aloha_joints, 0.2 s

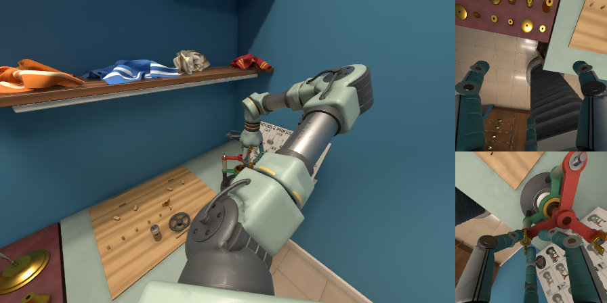R joints 55 142 -85 102 -89 81 -130, -4 -668 232, 0 0 -100, -45 -89 0, 29, tips 0 -22 147, 20 11 147, -19 11 147. L joints 111 9 -89 90 -108 116 -47, 451 -29 325, 0 0 -100, 0 -100 0, 142, tips 0 82 147, 71 -41 147, -71 -41 147. Torso joints 378. Base. Head -84 32. Camera 32 -93 635, 9 -84 -53, -99 -10 0
[1.930, 0.155, -1.551, 1.567, -1.886, 2.018, -0.812, 1.00, 0.000, 0.082, 0.147, 0.071, -0.041, 0.147, -0.071, -0.041, 0.147, 0.955, 2.478, -1.477, 1.781, -1.547, 1.416, -2.261, 0.20, 0.000, -0.022, 0.147, 0.020, 0.011, 0.147, -0.019, 0.011, 0.147, 0.378, 0.000, 0.000, 0.000, -1.466, 0.560]

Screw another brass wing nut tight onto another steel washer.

[1.931, 0.155, -1.551, 1.565, -1.886, 2.019, -0.814, 1.00, 0.000, 0.082, 0.147, 0.071, -0.041, 0.147, -0.071, -0.041, 0.147, 0.953, 2.484, -1.491, 1.764, -1.533, 1.413, -1.696, 0.20, 0.000, -0.022, 0.147, 0.019, 0.012, 0.147, -0.019, 0.011, 0.147, 0.377, 0.000, 0.000, 0.000, -1.466, 0.560]
